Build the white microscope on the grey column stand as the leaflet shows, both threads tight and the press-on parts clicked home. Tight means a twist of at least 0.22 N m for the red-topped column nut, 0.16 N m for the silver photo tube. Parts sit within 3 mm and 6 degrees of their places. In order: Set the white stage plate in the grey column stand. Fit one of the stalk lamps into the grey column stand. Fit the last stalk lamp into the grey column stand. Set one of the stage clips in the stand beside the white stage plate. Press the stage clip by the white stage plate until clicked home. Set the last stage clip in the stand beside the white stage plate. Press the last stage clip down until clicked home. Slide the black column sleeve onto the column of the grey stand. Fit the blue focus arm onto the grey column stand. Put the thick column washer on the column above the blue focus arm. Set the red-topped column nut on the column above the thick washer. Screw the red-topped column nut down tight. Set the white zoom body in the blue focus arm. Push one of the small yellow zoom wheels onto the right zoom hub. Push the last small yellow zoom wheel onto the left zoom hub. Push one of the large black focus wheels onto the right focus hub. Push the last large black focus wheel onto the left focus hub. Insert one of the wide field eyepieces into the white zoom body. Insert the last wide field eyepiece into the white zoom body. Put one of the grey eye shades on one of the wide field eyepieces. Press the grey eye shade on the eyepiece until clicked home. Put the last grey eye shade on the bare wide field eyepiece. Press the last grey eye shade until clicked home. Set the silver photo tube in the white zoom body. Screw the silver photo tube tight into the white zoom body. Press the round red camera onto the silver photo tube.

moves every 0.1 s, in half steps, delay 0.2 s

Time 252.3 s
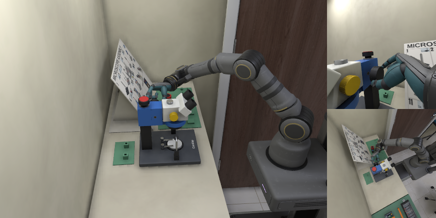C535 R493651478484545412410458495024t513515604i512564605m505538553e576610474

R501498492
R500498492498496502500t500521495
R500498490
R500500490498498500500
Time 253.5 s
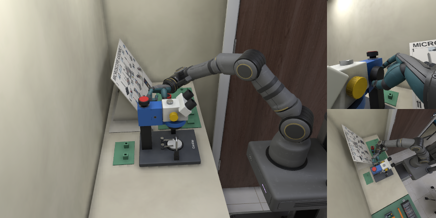C535 R493651473486544411410458493024t511515604i512565605m505538553e576609472

hold
R500500490
hold
hold
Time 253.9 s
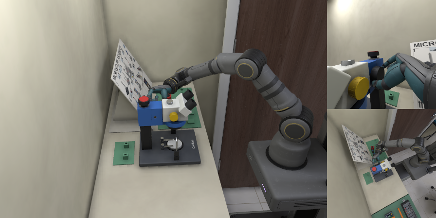C535 R494650473486544412410458493024t511515604i511565605m505538553e576609472

R501500496t502515497i503484497
R500500502t501505499i501494499
Rt500499500i500501500
R499500506t500499500i500501500
R499500526502500500500t500498500i500502500
R500502555508498500500t500498500i500502500
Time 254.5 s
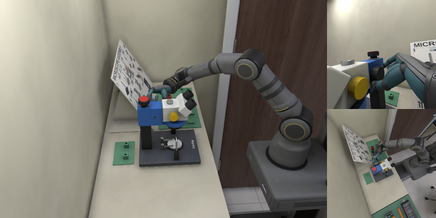C535 R494650473486544411410458493027t511513604i511567605m505538553e576609472

R507508583531496500500t500494500i500505500m500500501
R518520597557494501500t501493500i501506500m500499505
R531534591577490500500i501504500m500500505
R542546579586488500500t501497500m500500505
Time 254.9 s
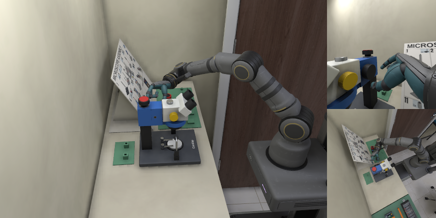C535 R495652485488558419410459484033t511508604i511571605m505537554e575613476

R545560564590484497500t501499500m500500505
R547574552591482495500
R544590537589482492500m500500503
R538602527581482491500e502472445
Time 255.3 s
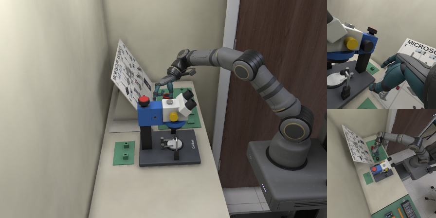C535 R502664499494591459412476459037t512505604i512573605m505537561e576610474

R524596515561486491500
R513582507536492495500
R504550501517498497500
hold
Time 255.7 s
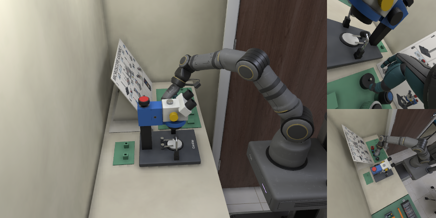C535 R508681504500600497416498446037t513505604i512573605m505537562e576607467

R498504500
R500500500
hold
hold
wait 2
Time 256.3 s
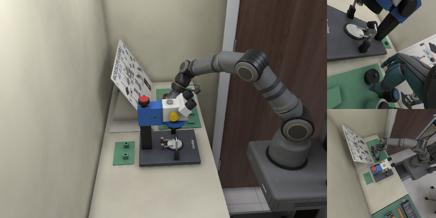C535 R508684504500600500416500446037t513505604i512573605m505537562e576607466

R498500498
hold
hold
R500498500
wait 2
R502514500
R502528500
R502538500
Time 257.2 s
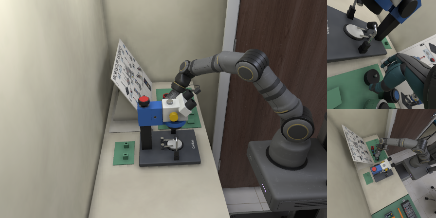C535 R508684504500600500416500446037t513505604i512573605m505537562e576607466

R502536500
R500524500
R500512500
hold
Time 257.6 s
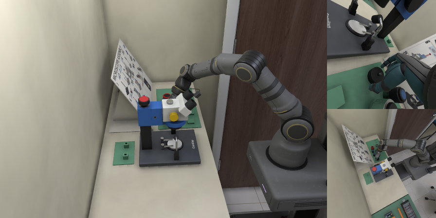C535 R508690504500600500416500446037t513505604i512573605m505537562e574609468

Rt500503500i500496500
Rt500509500i500490500
Rt500512500i500488500
Rt500505500i501496500
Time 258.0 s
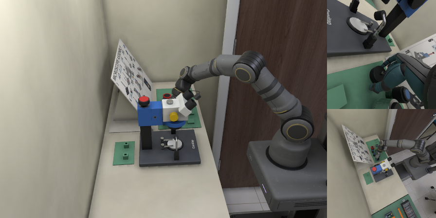C535 R508691504500600500416500446032t513508604i512569605m505537562e574609468

Rt500509499i501492499m500500498
Rt501515498i502486498m500500497
Ri502485497
R500500500t501517497i502483497m500500497
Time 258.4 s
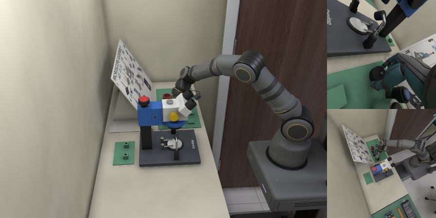C535 R508691504500600500416500446025t513513604i513564605m505537560e574609468

hold
Rm500500497
hold
hold
R496468497490502500500t502517497m500500498
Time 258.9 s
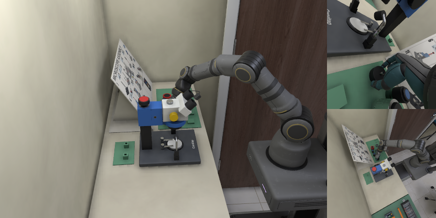C535 R508691504500600500416500446024t512514605i513564605m505537556e574609468

R493434493478506498500
R483392481460514496500
R474372465446520494500m500501498
R465360449436524492500
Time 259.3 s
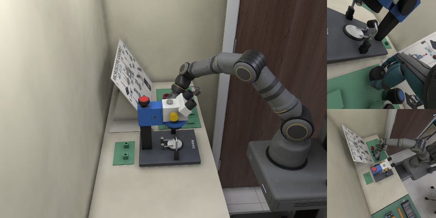C535 R507681502501599489414495449024t513514605i513564605m505537555e575608468

R459358439431524489500
R456362433429522487500
R454366430428520484500e493508505
R451368426426520482500e490508500
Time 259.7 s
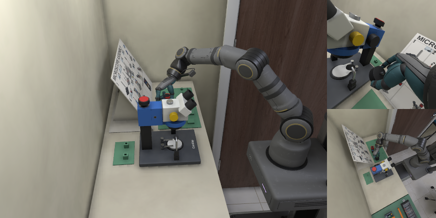C535 R500656491502587451407484466025t513514605i513564605m505538553e577607470

R450372421424520480500e490508498
R447380417419518474500
R447392417416516472500
R451422424418512470500
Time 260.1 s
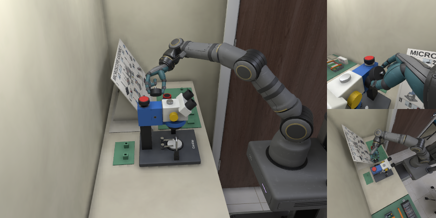C535 R492633476504557418402485485025t513514605i513564605m505538553e575609470

R461458438426510474500
R475504461445506479500
R487532481468504488500
R495534495485502495500
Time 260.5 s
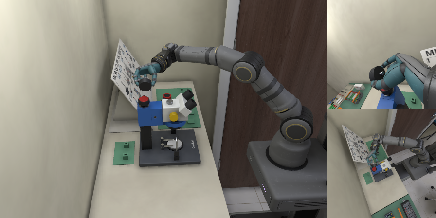C535 R485622464505515401400498495025t513514605i513564605m505538553e574610469

hold
hold
hold
hold
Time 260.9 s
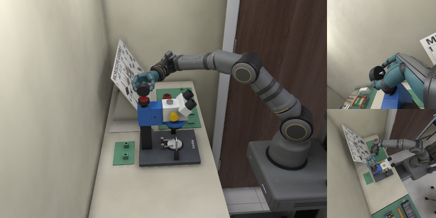C535 R484626463504508400400500496025t513514605i513564605m505538553e573611469

R502510500t503520495i502480495
R502520502t502516497i501485497
R502520502t500505499i500495499
R500512502t499499500i500501500
R500504500t499498500
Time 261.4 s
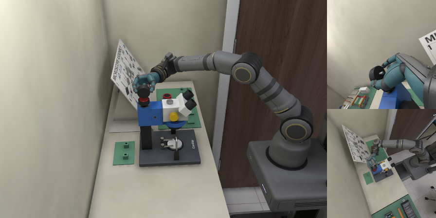C535 R485629464504508400400500496026t514513604i513565605m505538553e573611470

R500502500t500498500i501502500
Rt500498500i500502500
R500498502504500499500t500495500i500506500m500500501
R499494506524500501500t500490500i500510500m500499504
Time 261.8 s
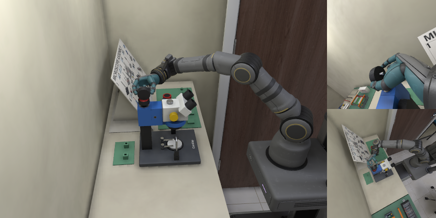C535 R485629464504508400400500496029t513511604i513567605m505538553e573611470

R499488508549500501500i500510500m500498506
R501478506579500503500m500499506
R500472502599500505500m500500505
R501470494611500505500m500500504
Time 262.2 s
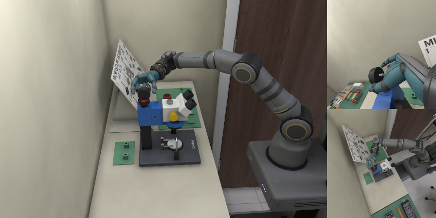C535 R484629465504533406400500496042t513502605i513577605m505536558e574609468

R501474484615500504500
R502480478617500504500
R501484474617500504500e534462409
R501490472617500504500
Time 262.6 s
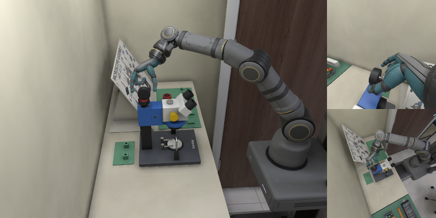C535 R485626464502585448400500496044t513501604i513578605m505536562e578603457

R502494470617500504500
R502502470617500504500
R501508472617500504500
R498518477617500504500
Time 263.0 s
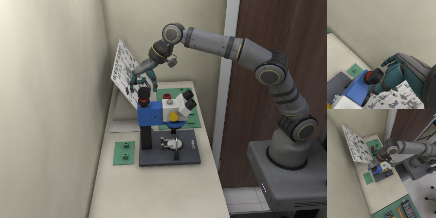C535 R485626461499597525400500496044t513501604i513578605m505536562e585597441

R499524484615498504500t500503500i500497500e524520397
R498524491599498503500
R501518496577500502500t500510501i500490501m500500498
R500512500547500501500t500501500i500499500m499500500
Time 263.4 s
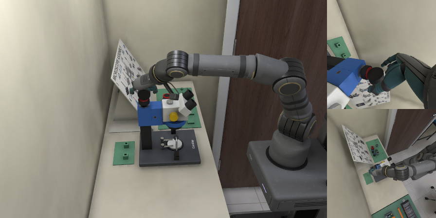C535 R485628460497566575400500495041t513503604i513576605m505536562e590599425

Rt500507500i500492500m500500499
Rt500498499i500503499m500500501
Rt500498500
Ri500504500
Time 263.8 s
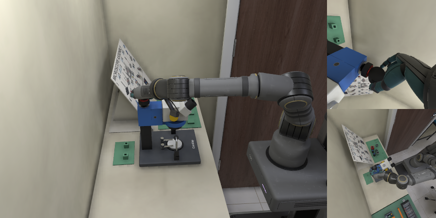C535 R485628461496550587400500495032t513508605i513569606m505536562e591603418

hold
hold
R501502504
hold
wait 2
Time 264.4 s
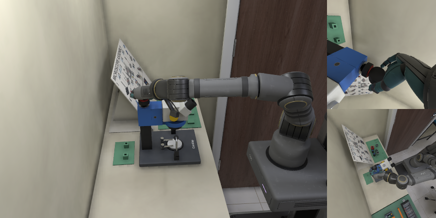C535 R485629461496550587400500495038t513505605i513574605m505536562e591603418

R500498498t500502500i500498500
R501498494t500507500i500492500
Rt500511500i500489500
Rt500510500i500490500
Rt500508500i500495500
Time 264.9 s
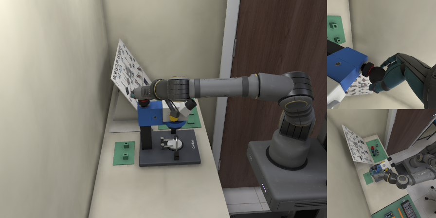C535 R485629460496550587400500495029t513510605i513567606m505536562e591603418

Rt500501499i500496499
Rt501509499i501488498m500500498
Rt501516497i502480496m500500497
Rt501520496i502480495
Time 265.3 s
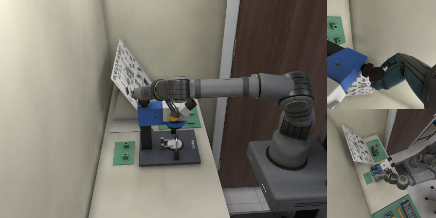C535 R485629460496550587400500495026t513512605i513564605m505536562e591603418

Rt501523495i502479494m500500497
Rm500500497
hold
Rt501521496m500500497
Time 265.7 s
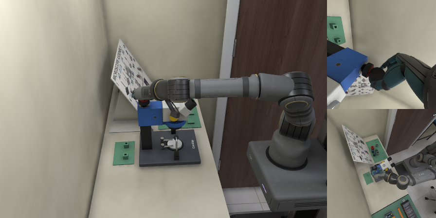C535 R485629460496550587400500495024t513513605i512562605m505536559e591603418

R500496498
R502484478500500502500
R505472454t501522495m500500498
R511476431500500508500
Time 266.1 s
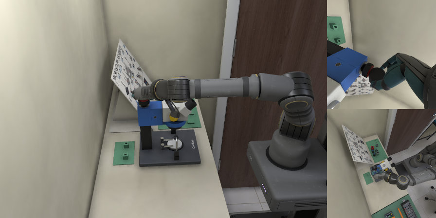C535 R485628459496550587400500496024t513512605i512562605m505536555e591603418

R520494418500500512500
R532544418501498518500m500501499
R540592430500498522500
R540626463500498522500
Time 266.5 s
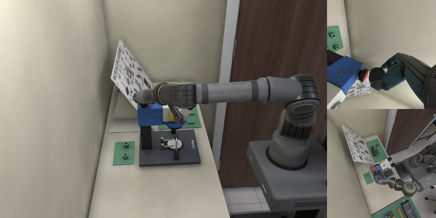C535 R488627446492550587400493495024t513513605i512562605m505537554e596604413

R533626498498498520500
R520592532497500514500
R509552549499500508500
R500520541
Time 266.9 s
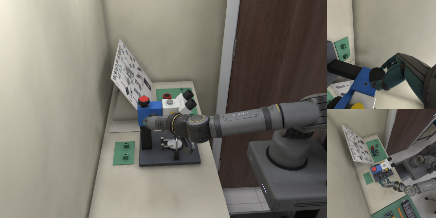C535 R494648442485548586402481494025t513513605i512562605m505537553e604612401

hold
hold
hold
Rt500521496i504479495
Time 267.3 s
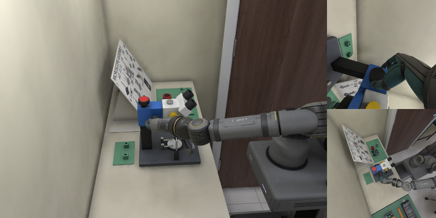C535 R494650447484548586402480494025t513513605i512562605m505537553e603613400

hold
R500498502
Rt500522495
hold
hold
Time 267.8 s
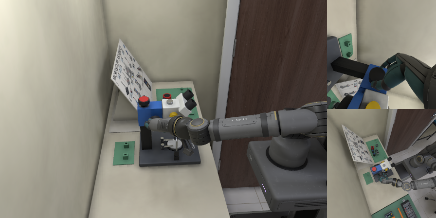C535 R494650447485548586402480494025t511513604i514562606m505537553e603613400

Rt503522495
R499498504
R499498508498498502500t504521496
R498498510
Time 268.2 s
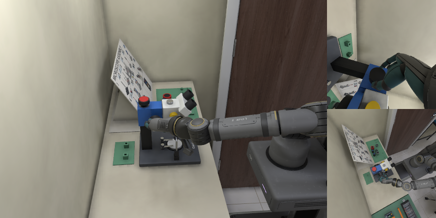C535 R494650447485548586402480494024t510513604i514563606m505537553e603613400

R498498510
R500498510
R500500512
R500500512t503522495i501479494
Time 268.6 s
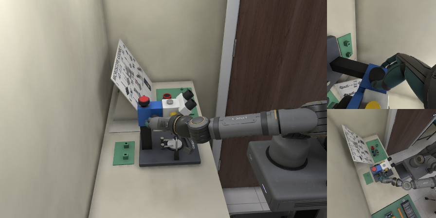C535 R494650448483549586403479493025t512513604i514563606m505537553e603613400

R499500514
R499500514
R497500516
R497500514
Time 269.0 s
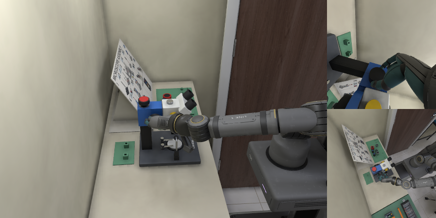C535 R494650450483549586402479493025t513513604i512562605m505537553e603613400

R500498512t502521496
R500498512
R499498514
R499500514
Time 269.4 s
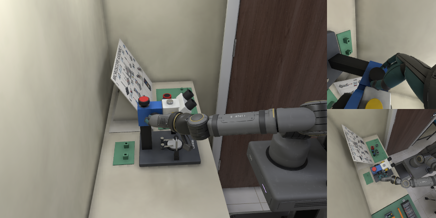C535 R494650452483549586402479493025t514513605i512562605m505537553e603613400

hold
Rt499522496
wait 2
R499500506t499511498i501489498
R500500502t501500500i500500501
R500500502t500499500i500501500
R500500498t500499500i500501500
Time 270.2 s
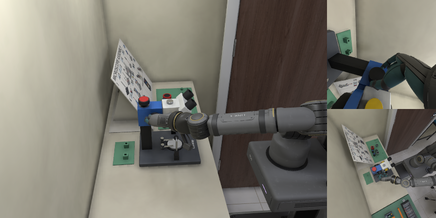C535 R494650452483549586402479493025t515512604i512562605m505537553e602613400

R500500480t500498500i500501499
R501500462t500497500i500502500
R501500464t499493500i500509500m500499503
R501500482t498496500i500508500m500500505
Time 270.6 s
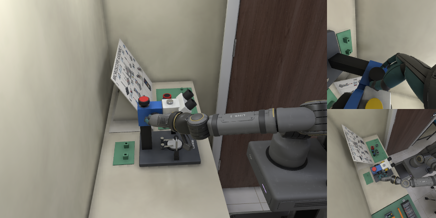C535 R494650449483549586403479493029t515509605i512565605m505537553e603613400

Rm500500505
Rt499500500m500500505
Rt499501500m500500504
Rm500500504
